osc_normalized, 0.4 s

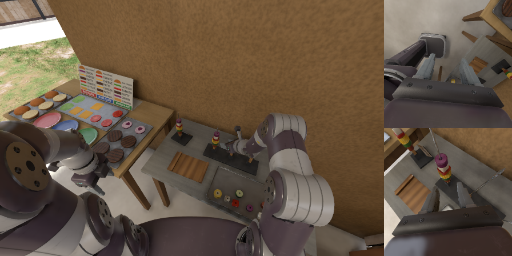R 554 -190 205, 65 30 -70, 43 -90 1, 44. L 244 311 382, 0 0 -100, 100 -9 0, 60. Base. Camera 21 1 908, 68 1 -73, 1 -100 0

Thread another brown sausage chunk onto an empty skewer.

[-0.427, -0.312, -0.202, -0.013, -0.003, -0.001, 0.06, 0.002, -0.001, 0.000, 0.000, 0.000, 0.000, -0.28, 0.000, 0.000, 0.000]
